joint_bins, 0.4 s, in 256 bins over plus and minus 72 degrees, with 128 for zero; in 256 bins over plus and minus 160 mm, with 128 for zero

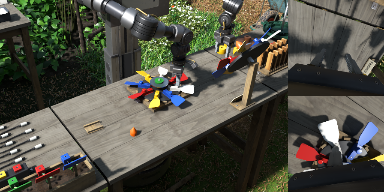R joints 82 -15 -114 85 -67 -6 -37, 401 76 75, 0 0 -100, 73 -69 0, 0. L joints 98 65 -124 130 -67 -14 -110, 349 400 146, 1 0 -100, 99 15 1, 64. Torso joints 883. Base. Camera 1664 -814 1119, -71 38 -59, 48 88 0

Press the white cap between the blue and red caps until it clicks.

126 127 126 124 130 128 125 0 128 128 128 127 128 129 127 149 128 128 128 128
